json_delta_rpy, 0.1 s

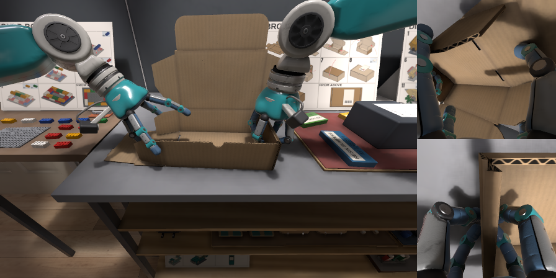R 452 -131 26, 1 6 -100, 75 66 4, 12, tips 0 -15 118, 10 0 116, 0 10 116, -17 0 119. L 466 109 47, 2 -59 -80, -14 79 -59, 112, tips 0 51 127, 79 0 120, 0 -74 123, -74 0 122. Base. Head 0 36. Camera 163 -1 240, 81 0 -58, 0 -100 0

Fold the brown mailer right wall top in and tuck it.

{"right": {"grip": 0.00, "middle": {"middle_x": 0.0, "middle_y": -1.4, "middle_z": -1.9}, "ring": {"ring_x": 1.1, "ring_y": 0.0, "ring_z": -0.9}}, "left": {"grip": 1.00}}
